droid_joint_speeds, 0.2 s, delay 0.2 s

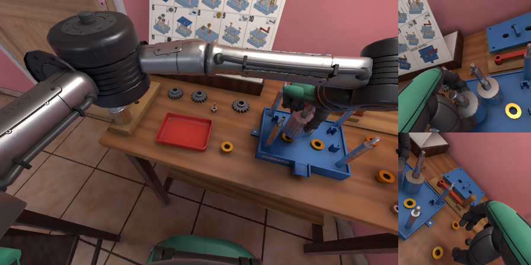R joints 135 120 -107 135 79 -77 14, 363 -409 993, 0 0 -100, 100 4 0, 39, tips 15 20 124, 24 74 125, 6 74 126, -10 40 66, -22 39 59. L joints 97 -7 -89 90 51 -95 109, 435 -198 946, 2 -14 -99, -98 -19 1, 42, tips 14 -18 124, 23 -75 126, 6 -75 126, -10 -43 56, -22 -42 51. Torso joints 225. Base. Head 6 46. Camera 142 8 1265, 58 8 -81, 11 -99 -2

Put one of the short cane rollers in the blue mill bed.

[0.00, 0.00, 0.00, 0.00, 0.00, 0.00, 0.00, 0.59, 0.000, 0.000, 0.000, 0.000, 0.000, 0.000, 0.000, 0.000, 0.000, 0.000, 0.000, 0.000, 0.000, 0.000, 0.000, -0.07, -0.01, -0.06, -0.02, -0.06, 0.05, 0.03, 0.72, 0.000, 0.000, 0.000, 0.000, 0.000, 0.000, 0.000, 0.000, 0.000, 0.000, 0.000, 0.000, 0.000, 0.000, 0.000, 0.000, 0.000, 0.000, 0.00, 0.00, 0.00]
